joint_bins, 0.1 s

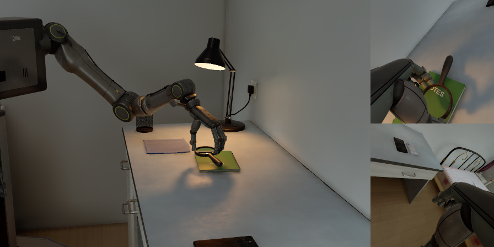R joints 31 50 98 46 -88 14, 688 -495 179, 0 0 -100, 100 0 0, 114, tips 18 -13 147, 25 124 148, 5 125 149, -15 125 145, -33 123 122. L joints 38 25 79 22 -78 14, 799 361 66, 3 -9 -100, -99 -10 -2, 77, tips 17 -8 148, 25 -102 149, 5 -103 149, -15 -96 145, -33 -99 130. Torso joints 725. Camera 1739 -1143 655, -55 79 -27, 82 57 0

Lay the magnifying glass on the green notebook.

128 128 128 128 128 128 255 128 128 128 128 128 128 128 128 128 128 128 128 128 128 128 125 134 127 134 131 127 138 128 128 128 128 128 128 128 128 128 128 128 128 128 128 128 128
